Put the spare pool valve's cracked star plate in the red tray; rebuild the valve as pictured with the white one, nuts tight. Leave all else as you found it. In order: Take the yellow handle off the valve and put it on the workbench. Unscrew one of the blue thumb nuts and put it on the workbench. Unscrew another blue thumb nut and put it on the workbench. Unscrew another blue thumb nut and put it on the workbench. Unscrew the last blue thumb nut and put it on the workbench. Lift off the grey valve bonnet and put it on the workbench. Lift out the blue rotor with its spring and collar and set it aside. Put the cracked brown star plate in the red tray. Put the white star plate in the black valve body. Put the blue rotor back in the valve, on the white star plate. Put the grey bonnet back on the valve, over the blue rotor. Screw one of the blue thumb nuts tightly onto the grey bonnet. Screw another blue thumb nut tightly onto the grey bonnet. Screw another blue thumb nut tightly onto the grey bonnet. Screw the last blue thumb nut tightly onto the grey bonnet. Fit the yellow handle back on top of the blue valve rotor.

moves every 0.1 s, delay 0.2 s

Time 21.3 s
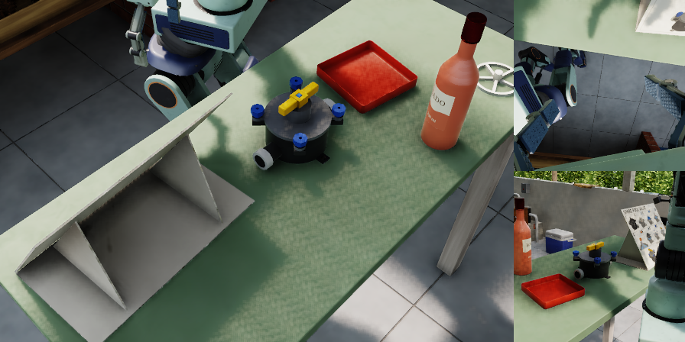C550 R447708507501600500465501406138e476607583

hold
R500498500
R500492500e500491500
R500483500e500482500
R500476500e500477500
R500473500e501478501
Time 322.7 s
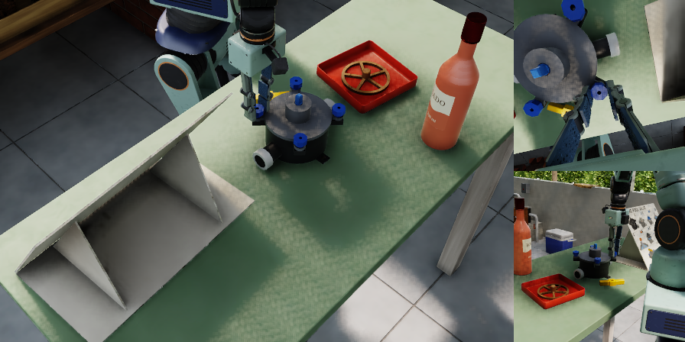C550 R498725478500600501423501436026e493595541

R499500498498553501500
R499500498498554501500
R499500498498554501500
R498500498498553501500
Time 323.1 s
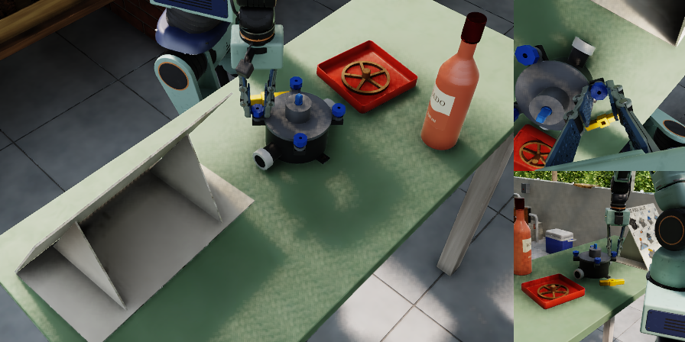C550 R498725478501600501401501512026e498596542

R498500498498554501500
R498500498499555501500
R498500499499554501500
R497500499499554501500
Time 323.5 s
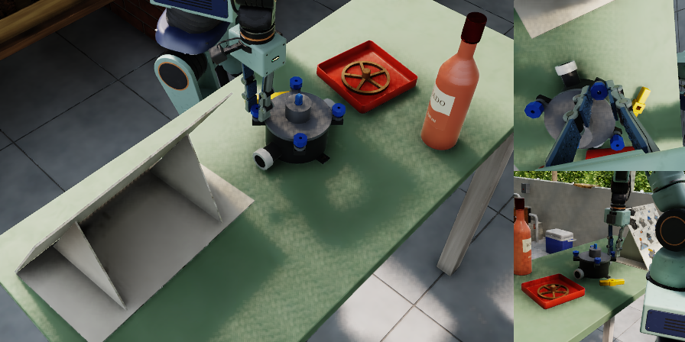C550 R498725478501600501439500579026e504598543

R497500499499553501500
R497500499499545501500
R497500499499538501500
R497500500499536501500
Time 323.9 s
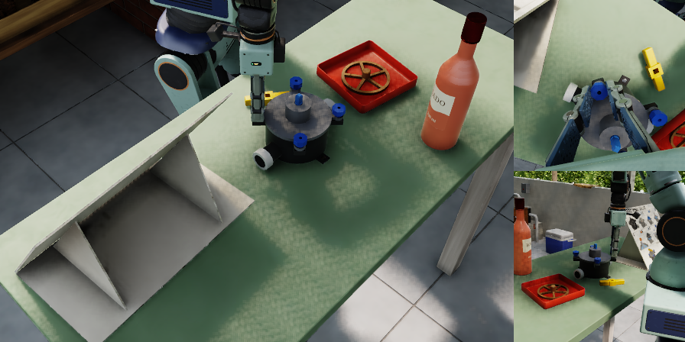C550 R498725478501600501513499599026e512601544

R497500500499535501500
R497500500499535501500
R497500500499535502500e519510503
R497500500499536502500
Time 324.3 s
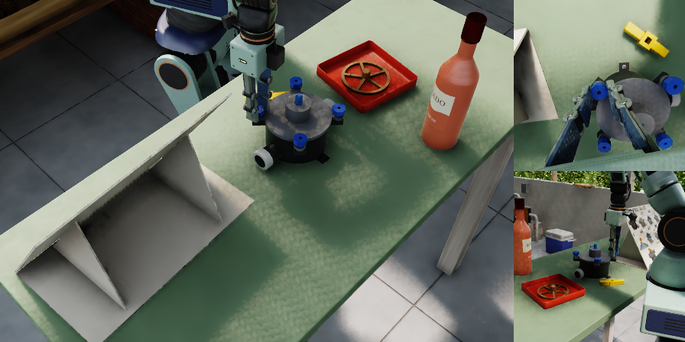C550 R498725478501600501561499579026e518603545

R497500500499534501500
R497499500499526501500
R497499501499518501500
R500500500500494500500
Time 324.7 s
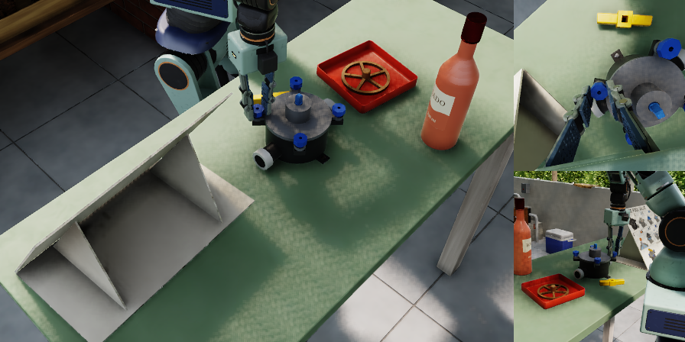C550 R498726478501600500591499541026e524607545

hold
hold
hold
hold
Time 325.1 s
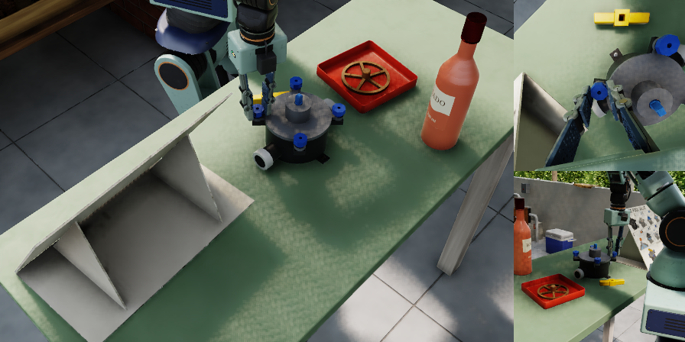C550 R498726478501600500591499541026e525608545

R500500500500499501513
R500499500
R500495501500499501500
R500489501500498500505
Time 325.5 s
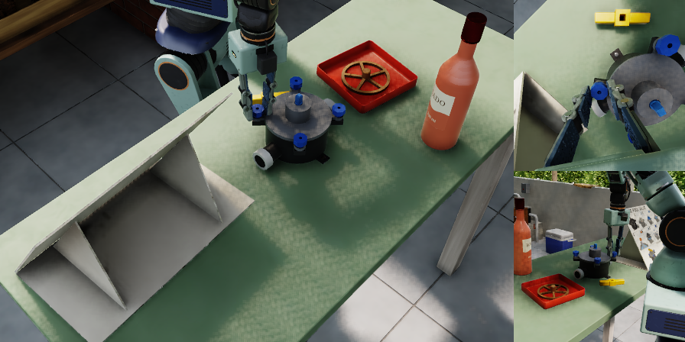C550 R498725478501600500591499542034e525608546

R500482502500495500500
R500479506500489500500
R503483519500478500500
R505490532500468500500
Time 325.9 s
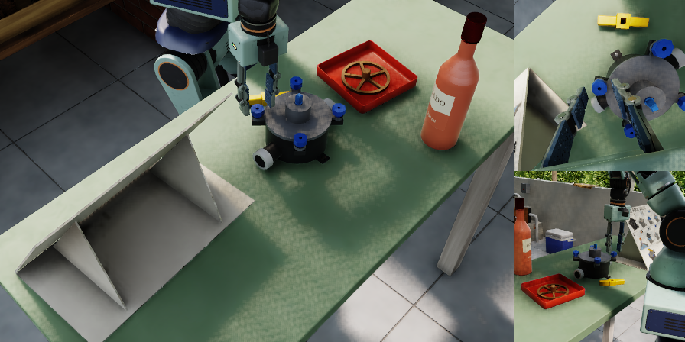C550 R498720478500600500588500547044e524605548

R506500541500461501500
R506509545501457501500
R506519544501455501500
R506526539501455500500
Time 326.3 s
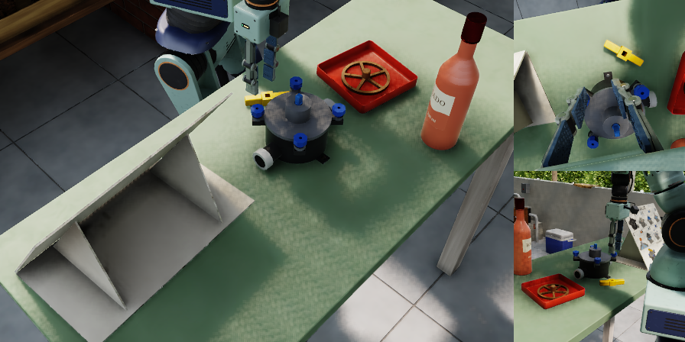C550 R500717493500600499555501584044e514595560

R504531528501460500500
R503533517501466500500
R501525507501480500500
R500516503
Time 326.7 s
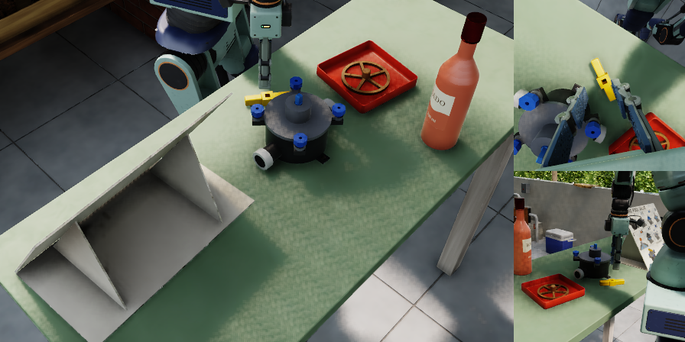C550 R502729508500600499495501600044e505591564

R500507501500499500500
R500502500
hold
hold
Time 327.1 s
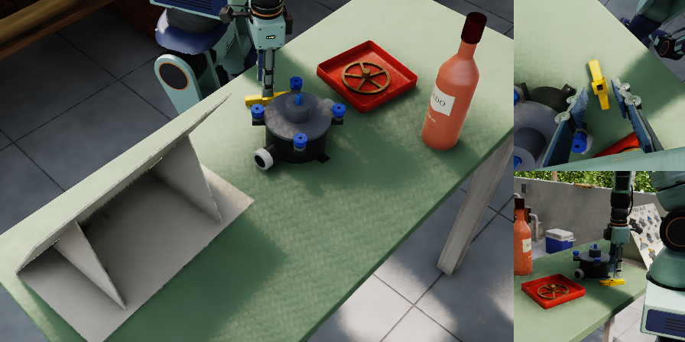C550 R502735509500600500483500599044e508593558

R501505500
R502510500501501500500
R503517500
R503522500500501500500
R502519501
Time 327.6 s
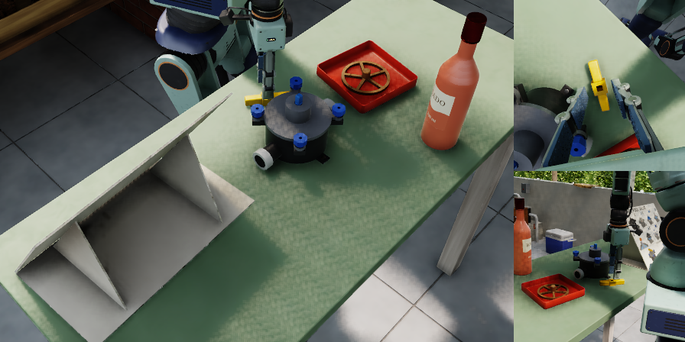C550 R502737509500600500483500599044e509594556

R501512501
R500506501
hold
hold
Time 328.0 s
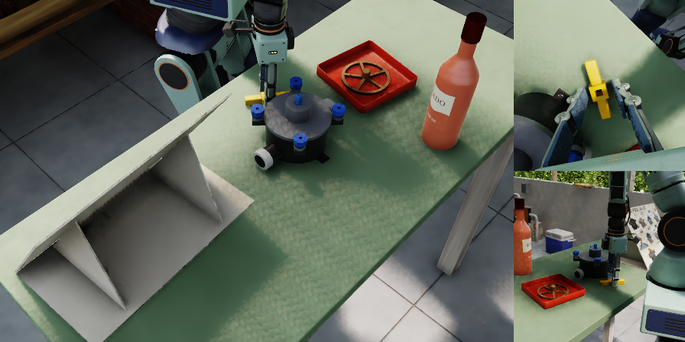C550 R503745509500600500484500599044e512598550

R500500500500500500474
hold
hold
hold
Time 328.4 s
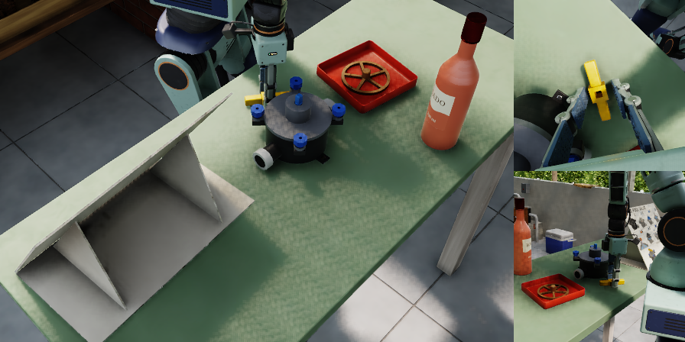C550 R503745509500600500484500599041e512598549

hold
hold
R500499500500500500491
hold
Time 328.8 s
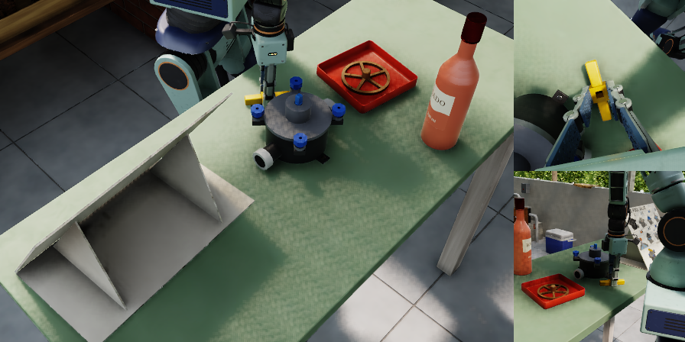C550 R503745509500600500484500599025e512598549

R500500500
hold
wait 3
R500494500
R500487499500499500500
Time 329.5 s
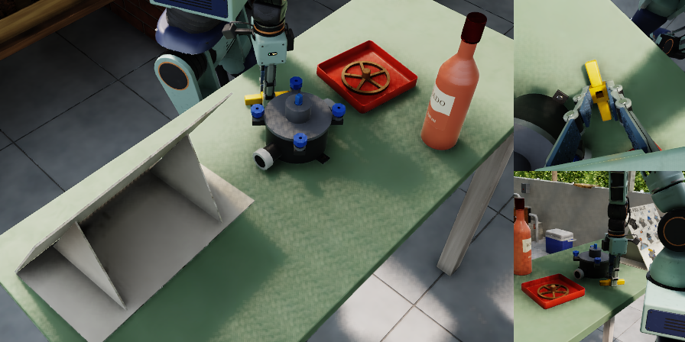C550 R503745509500600500484500599025e512598549

R501475499500495500500
R501465499500491500500
R502456498500487500500
R503454494500485500500
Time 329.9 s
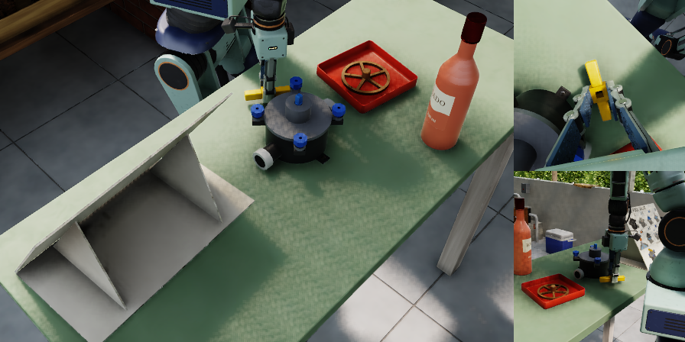C550 R503740509500600500481500598025e510595554

R507456484500484501500
R511461475501484501500
R516466466501483501500
R519472461500483500500
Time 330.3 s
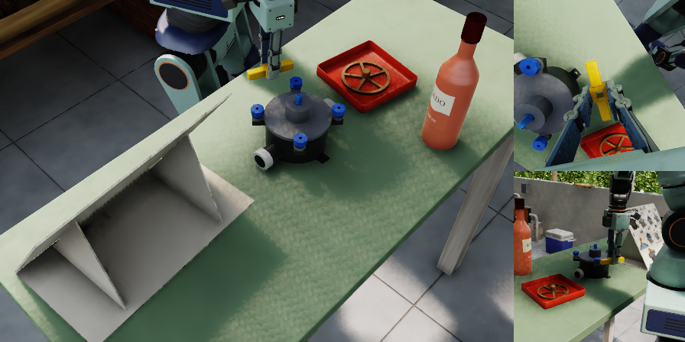C550 R505721506501600499461501592025e499588567

R520479459500484500500
R520485459500484500500
R516494466500487500500
R512500474499491500500
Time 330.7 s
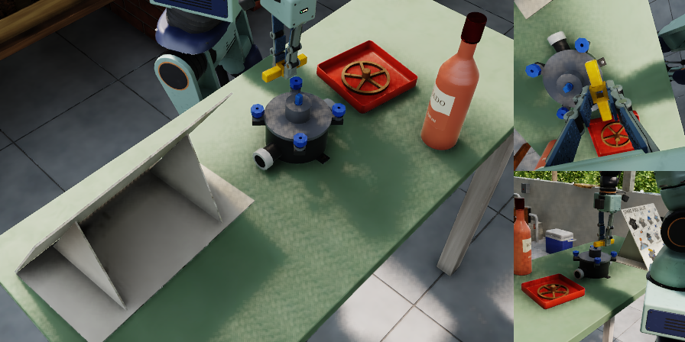C550 R512708490500600500440500580025e503590562

R506506486499495500500
R503509495
R500506500
R499502501
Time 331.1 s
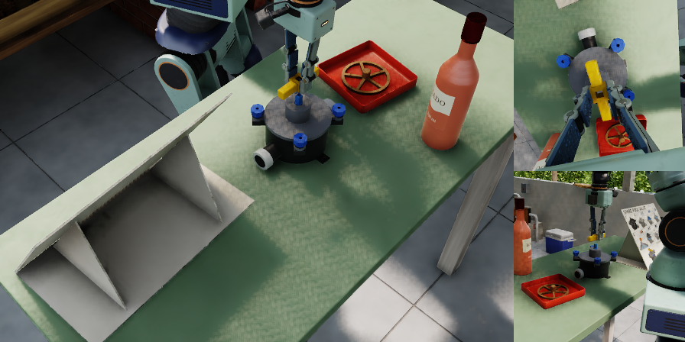C550 R518707479499600501429499570025e510595555

hold
hold
hold
R502501499500499500500
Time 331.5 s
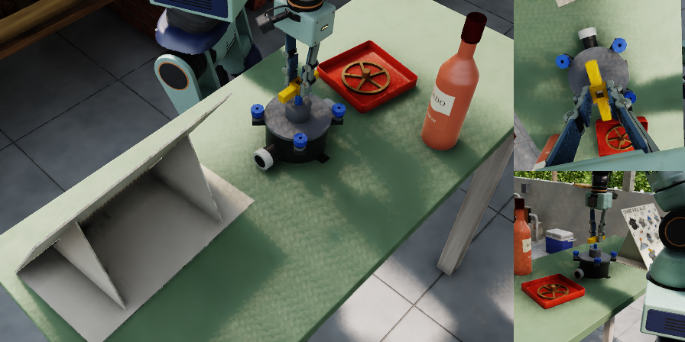C550 R518709479500600500429500570025e510595554

R503503499
R502505499
R501505500
R500505500
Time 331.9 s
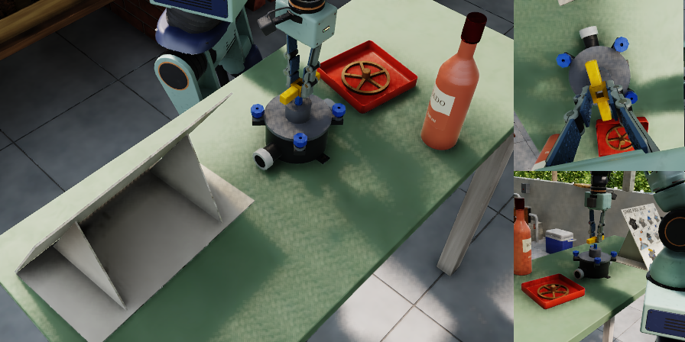C550 R519710478500600500428500569025e510596554

R500506500
R500506500
R500505500
R500505500
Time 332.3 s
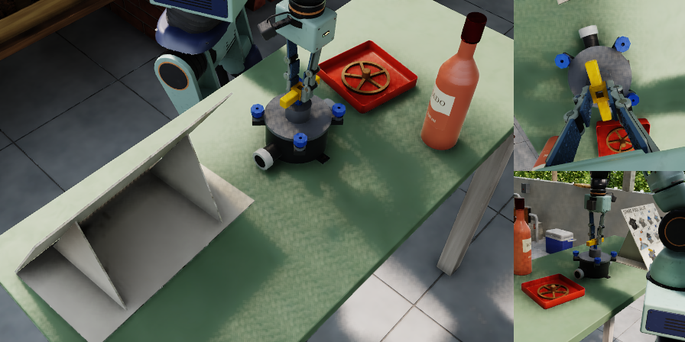C550 R519712478500600500428500569025e511596553

R500506500
R500507500
R500508500
R500508501
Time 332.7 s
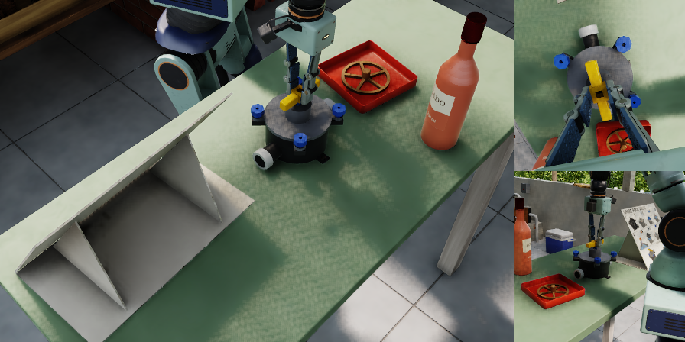C550 R519714478500600500428500569025e512597552

R500508501
R500509500
R500509500
R500508501
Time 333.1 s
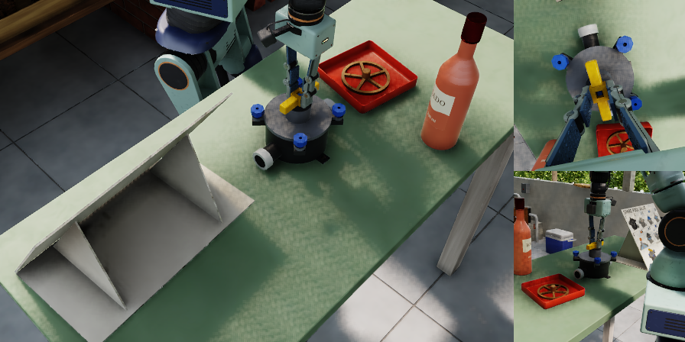C550 R519716478500600500428500569025e513598551

R500509501
R500500500
hold
hold
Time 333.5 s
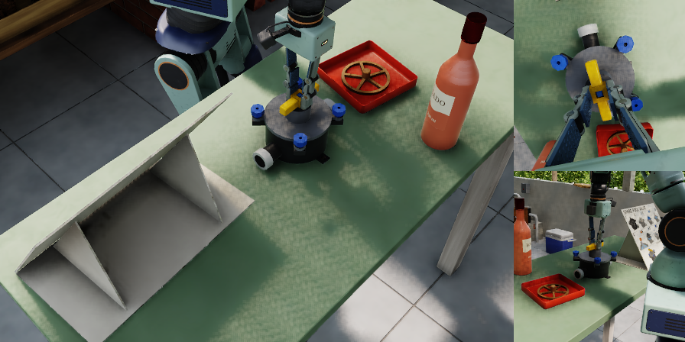C550 R519717478500600500428500569025e513598550

R500501500
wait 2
R500504501
R500507501
R500510501
